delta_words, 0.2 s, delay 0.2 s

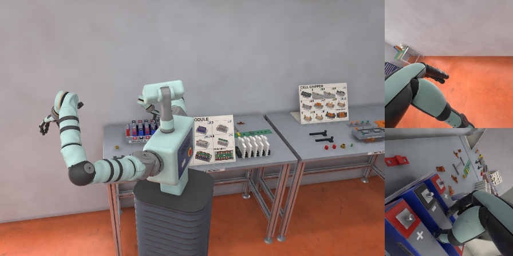R -188 1188 1979, 6 97 -25, 98 -2 18, 15, tips 17 21 105, 15 59 106, 6 38 53. L -543 760 1158, -1 100 0, 95 1 -30, 81, tips 13 10 103, 18 -89 104, 3 -90 105. Base. Camera 1287, 2 52 85, 100 -4 0

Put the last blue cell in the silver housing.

R up 48 near 1 tipaway 1 cw 11 open 3t498498500i499501499m500499504 L right 0 tipaway 0
